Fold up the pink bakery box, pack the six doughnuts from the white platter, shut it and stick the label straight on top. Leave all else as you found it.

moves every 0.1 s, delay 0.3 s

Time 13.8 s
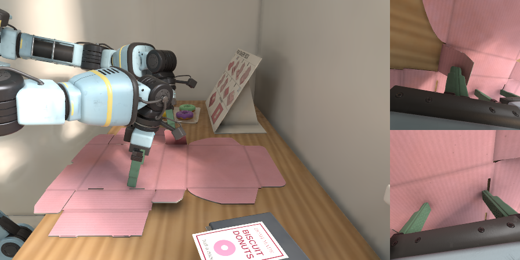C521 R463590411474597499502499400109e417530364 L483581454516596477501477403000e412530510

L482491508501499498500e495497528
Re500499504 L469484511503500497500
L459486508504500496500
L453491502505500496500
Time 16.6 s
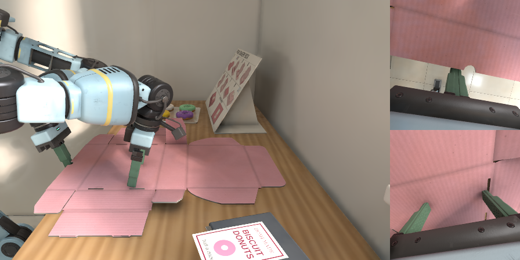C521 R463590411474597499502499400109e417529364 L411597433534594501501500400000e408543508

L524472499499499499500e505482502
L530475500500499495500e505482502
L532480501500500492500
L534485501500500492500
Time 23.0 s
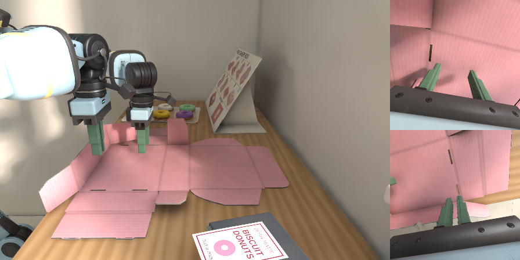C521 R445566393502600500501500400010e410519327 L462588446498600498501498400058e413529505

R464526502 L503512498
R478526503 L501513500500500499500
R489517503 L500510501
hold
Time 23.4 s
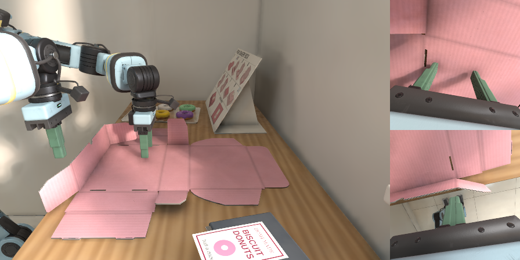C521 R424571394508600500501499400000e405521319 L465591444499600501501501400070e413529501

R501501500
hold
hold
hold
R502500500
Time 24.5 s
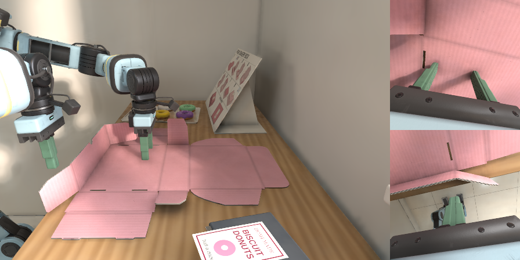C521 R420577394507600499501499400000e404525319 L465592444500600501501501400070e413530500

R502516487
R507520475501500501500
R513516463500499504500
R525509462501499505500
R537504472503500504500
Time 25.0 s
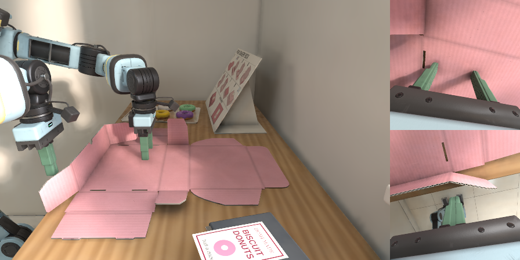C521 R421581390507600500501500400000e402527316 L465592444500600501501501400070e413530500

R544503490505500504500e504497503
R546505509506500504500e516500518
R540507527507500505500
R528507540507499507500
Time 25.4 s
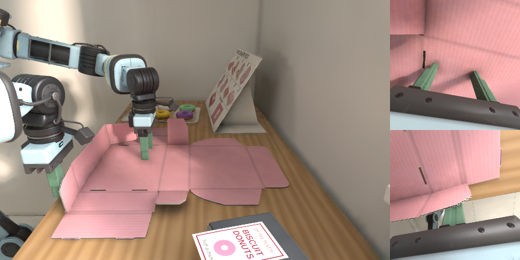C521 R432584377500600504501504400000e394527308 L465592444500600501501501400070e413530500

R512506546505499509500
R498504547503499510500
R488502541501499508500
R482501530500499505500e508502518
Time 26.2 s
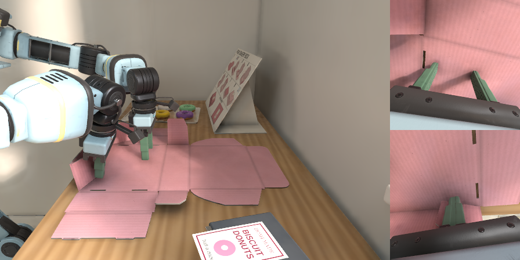C521 R442587404480597515501516401000e410532332 L465592444500600501501501400070e413530500

R538492482502502490500
R539490476503502490500
R536490469504502492500
R529492461505501495500e491493479
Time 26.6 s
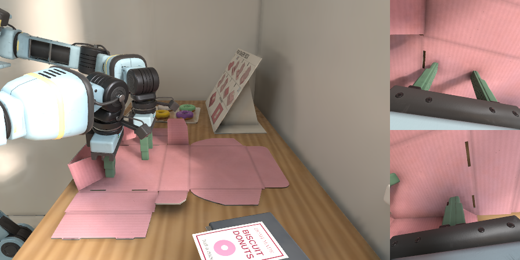C521 R452585400492598517502517401000e410530331 L465592444500600501501501400070e413530500

R526494457505501497500
R528496458506501498500
R531498461506501498500
R535499464505501498500
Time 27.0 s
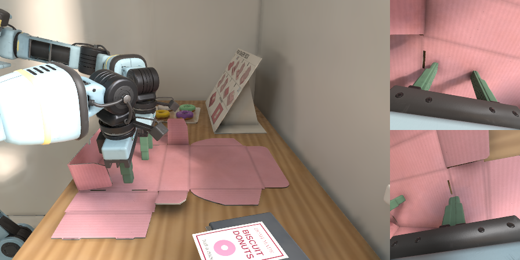C521 R466581386502597523501523403000e407528325 L465592444500600501501501400070e413530500

R535504470505500498500
R531512479504500498500
R523519488503501498500
R512522498
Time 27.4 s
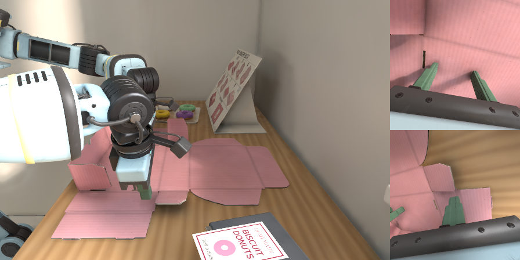C521 R479580369505595531501531405000e405527322 L465592444500600501501501400070e413530500

R505518507
R502508515499500500500
R501496518
R500484516e503490501
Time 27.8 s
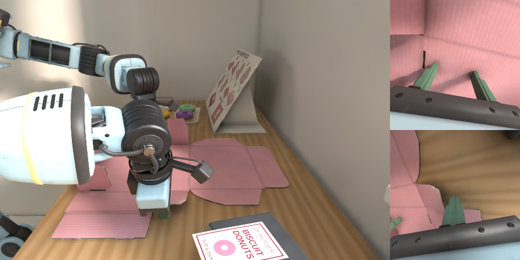C521 R487587365507593535501535406000e408530328 L465592444500600501501501400070e413530500

R500477518
R500475525
R500480535499500499500
R500487541497501498500
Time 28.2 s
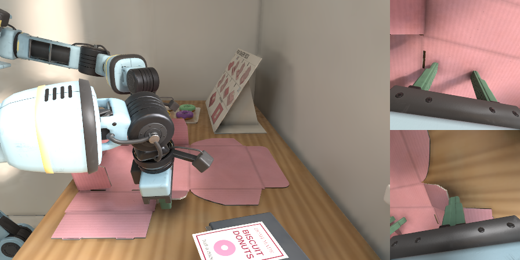C521 R487584371507594534501534406000e409529330 L465592444500600501501501400070e413530500

R499495545495501496500
R500502547494501495500e508496522
R499511545494501495500e508499525
R500519538494501496500e506504525
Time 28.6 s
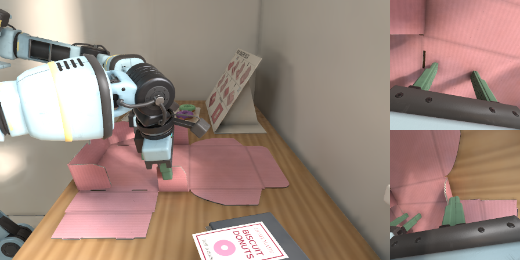C521 R487576386509595531501531405000e412525334 L465592444500600501501501400070e413530500

R500524528496501497500
R500525517
R501512507
R501493499500500500500
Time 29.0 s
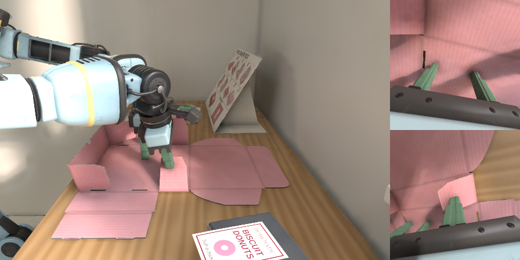C521 R486581404516596522501522402000e415525345 L465592444500600501501501400070e413530500

R502473493497500501511
R502461487493499503500
R503459481490499505528
R503465476489499507500
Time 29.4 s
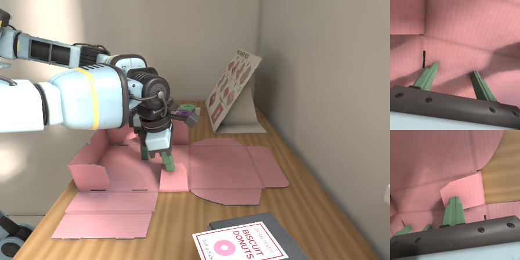C521 R486583406517596521501521402000e416527348 L465592444500600501501501400070e413530501

R503476474489499508515
R503488473491500508500
R502496480494500506500
R501499490
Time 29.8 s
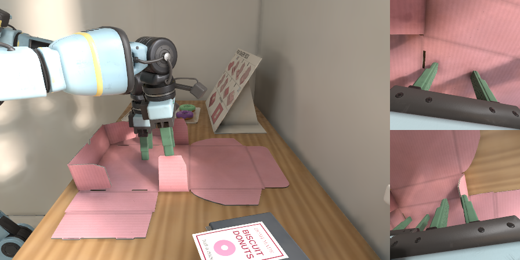C521 R487566397509599507502507400035e418517350 L465592444500600501501501400070e413530500

hold
R501501500
Re501496501
hold
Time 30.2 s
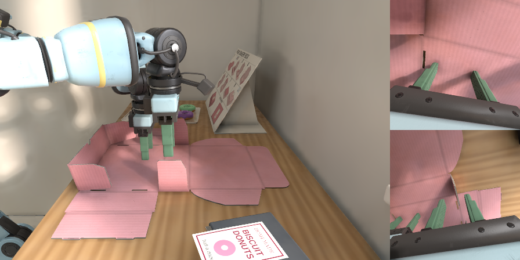C521 R487564390502600500501500400040e418514354 L465592444500600501501501400070e413530501

hold
R501501500500500501500
R501501500
hold
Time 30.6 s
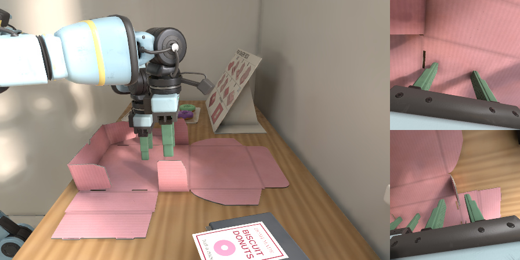C521 R487564390503600500501500400040e418513354 L465592444500600501501501400070e413530500

R501506500500500500496
R502516500
R502523500500500501493
R501525500500499502500
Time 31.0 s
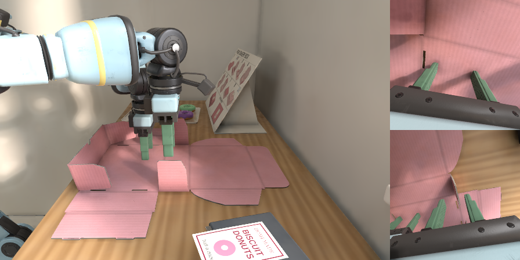C521 R487564390502600500501500400040e418513354 L465592444500600501501501400070e413530500

R501519499
R501509500
hold
hold
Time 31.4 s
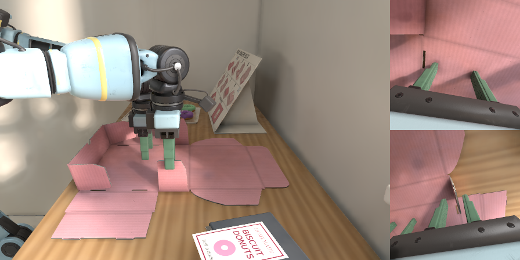C521 R487573390500600500502500400032e418517356 L465592444500600501501501400070e413530500

R501501500500500500468
hold
hold
hold
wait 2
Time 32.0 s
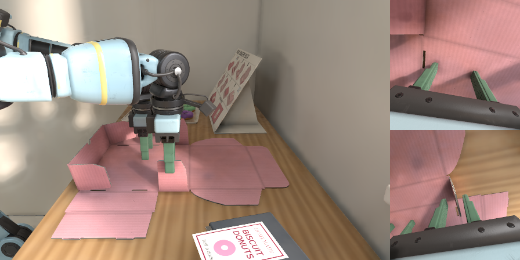C521 R487574390500600500502500400032e418518356 L465592444500600501501501400070e413530500

hold
hold
R500500498498500497500
R496499501498500491500
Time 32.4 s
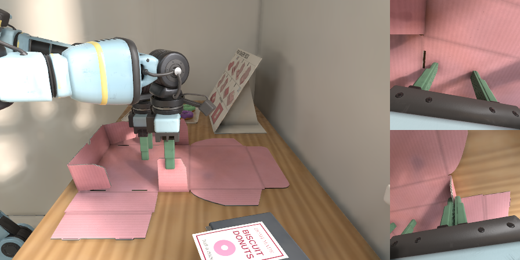C521 R487574391500600501502501400002e418518356 L465592444500600501501501400069e413530500

R493498502499500486500
R490498502500500484500
R489498501501499483500e489498461
R488499501501499482500
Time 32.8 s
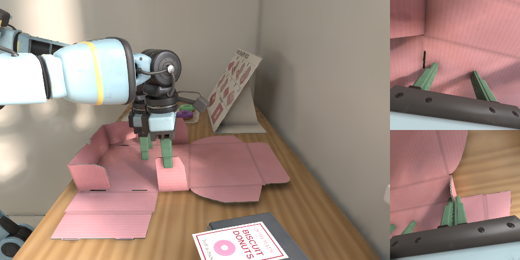C521 R486574392509600500501500400002e418518351 L465592444500600501501501400069e413530500

R487500501501499483500
R487501501501499483500
R487502501501499484500
R487503501501499484500
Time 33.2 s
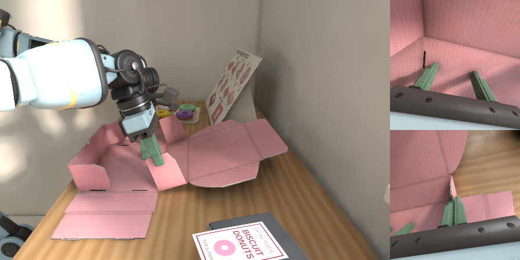C521 R481573392536593500501499400002e413518335 L465592444500600501501501400069e413530500

R487504501501499484500
R487505501501499484500e491509486
R488505502501498486500
R492504502501498493500
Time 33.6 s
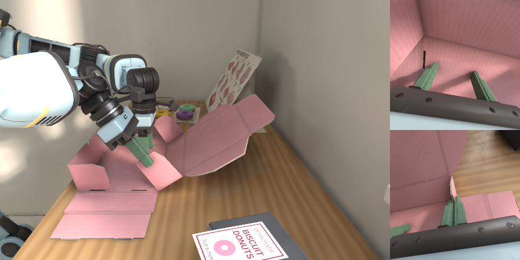C521 R477573391557582500500499400002e408521325 L465592444500600501500501400069e413530500

hold
hold
L500506501500499500492
L500494500e501494502
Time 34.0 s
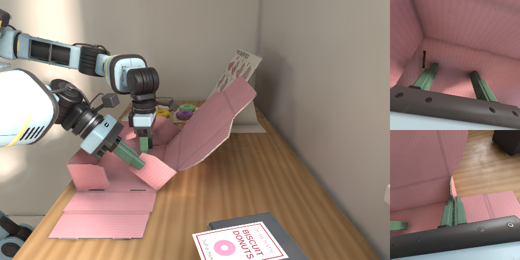C521 R472574391574567501501500400002e405525320 L465592444500600501500501400070e413530501

L499479499499499500485e503486503
L500459498499499500500
L502449501500499501494
L511451512500500506500
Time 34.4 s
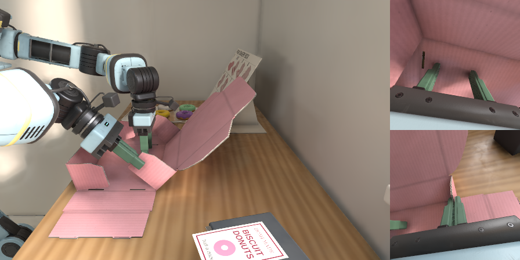C521 R472574392573568501502500400002e405525320 L465590444500600501501501400055e413529501

L520460524500500510500
L522475532499500511500
L520487536500500511500
L513501531500500508494
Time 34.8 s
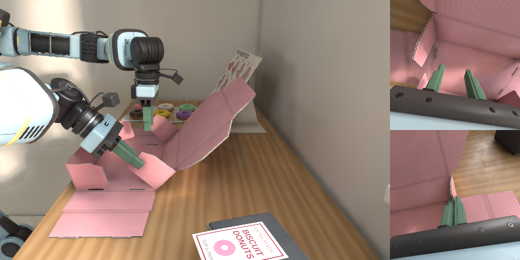C521 R472574392573568502502501400002e405525320 L468570447495600501502501400042e415519501

L504517519500500505500
L498528509500500502496
L497529501
L497522499
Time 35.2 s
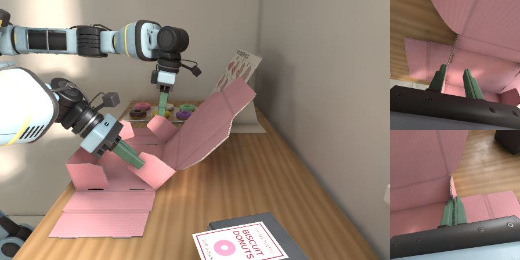C521 R472574392573568502502501400002e405525320 L475566461480598500502500400036e416514494

L498511499
hold
hold
L500500500500500500468
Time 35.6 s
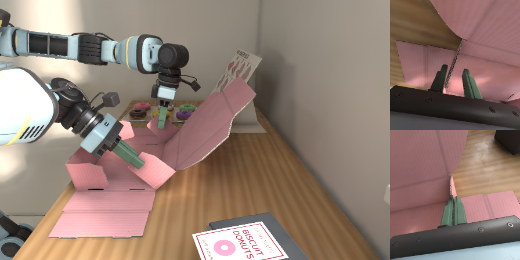C521 R472574392573568502502501400002e405525320 L473577462479598500502500400032e415520495

hold
hold
hold
hold
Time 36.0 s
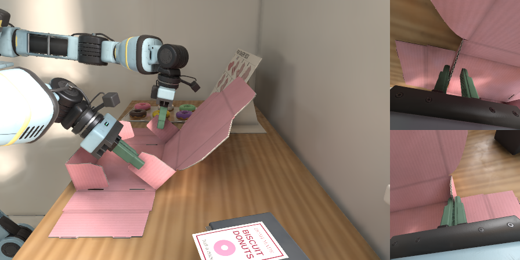C521 R472574392573568502502501400002e405525320 L473577462480598500502500400023e415521496

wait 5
L500500498
hold
hold
R501502500499500500522
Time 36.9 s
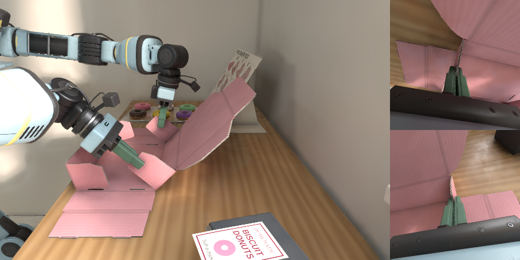C521 R472574392573568502502501400002e405525320 L473577462480598500502501400002e415521495

hold
hold
hold
R500499499500500501500 L500501500
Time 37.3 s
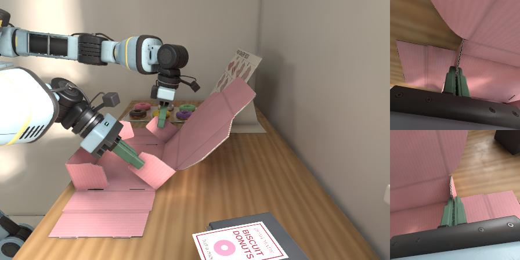C521 R472574392573568502502500400005e405525320 L473577462480598501502501400002e415521495

R497492498500500503500 L498502499500500494500e498500521
R495483498500500504500 L495503498500500488500
R491479495500500506497 L493504498500500485500
R487478487499500512500 L492505499500499483500
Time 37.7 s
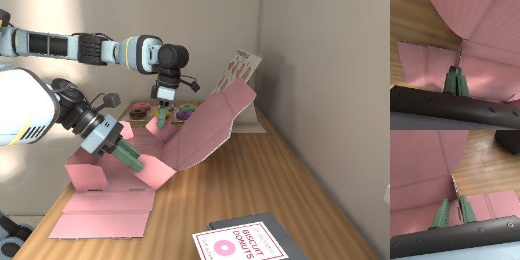C521 R472574392572569501502500400024e405525320 L473576461479598500502501400002e415521495

R484480477499500516488 L491507499500499482500
R484491469499500518500 L491508500500500481500
R486504463499500519491 L491509500500500481500
R487511460500501520500e485494482 L492510500500500482500
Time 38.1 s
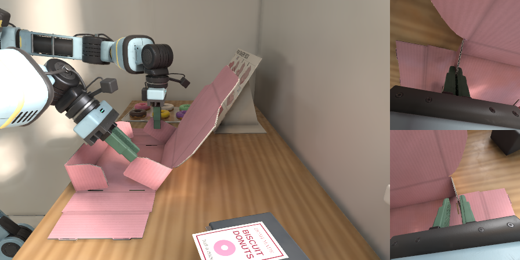C521 R468566389565576501502500400021e404519317 L470577461499600501502501400002e413522511

R487515458500501520500e485496483 L492511500501500483500e491505519
R487520456499500519500e485500484 L493512501501500483500
R488525455499500518500 L494513501500500485500
R488528455499500518500 L497513500500500493500
